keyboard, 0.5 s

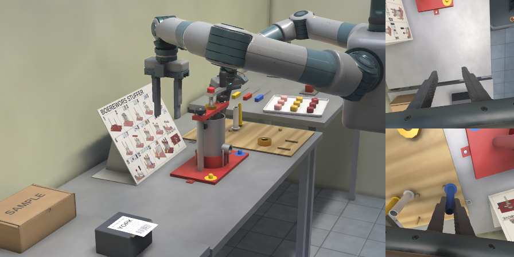R 106 766 2436, -16 97 21, -81 -1 -59, 18. L -80 570 1825, 0 100 0, 89 0 -46, 57. Camera 884, 0 32 95, 100 0 0

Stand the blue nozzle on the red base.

R> d65 r19 s88 q4 x18
